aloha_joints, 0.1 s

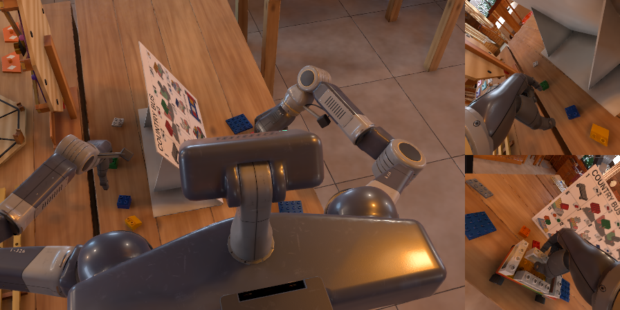R joints 41 73 -74 63 106 -88 -87, 532 -180 86, 7 5 -100, -27 96 3, 10, tips 15 29 125, 15 64 125, 6 43 74, -10 41 66, -22 39 60. L joints 65 90 -95 103 68 -53 35, 523 258 112, 0 0 -100, -98 18 0, 48, tips 15 -3 124, 15 -90 125, 6 -43 74, -10 -40 66, -21 -39 59. Torso joints 485. Base. Camera -319 101 1129, 63 -13 -77, -21 -98 0
[1.143, 1.564, -1.661, 1.800, 1.184, -0.925, 0.616, 0.50, 0.015, -0.003, 0.124, 0.015, -0.090, 0.125, 0.006, -0.043, 0.074, -0.010, -0.040, 0.066, -0.021, -0.039, 0.059, 0.711, 1.278, -1.298, 1.104, 1.856, -1.542, -1.516, 0.10, 0.015, 0.029, 0.125, 0.015, 0.064, 0.125, 0.006, 0.043, 0.074, -0.010, 0.041, 0.066, -0.022, 0.039, 0.060, 0.485, 0.000, 0.000, 0.000]

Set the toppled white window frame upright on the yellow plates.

[1.143, 1.564, -1.661, 1.800, 1.184, -0.926, 0.617, 0.51, 0.015, -0.003, 0.124, 0.015, -0.090, 0.125, 0.006, -0.043, 0.073, -0.010, -0.040, 0.065, -0.020, -0.039, 0.059, 0.715, 1.286, -1.280, 1.098, 1.875, -1.563, -1.515, 0.10, 0.015, 0.029, 0.125, 0.015, 0.064, 0.125, 0.006, 0.043, 0.074, -0.010, 0.041, 0.066, -0.021, 0.039, 0.059, 0.485, 0.000, 0.000, 0.000]
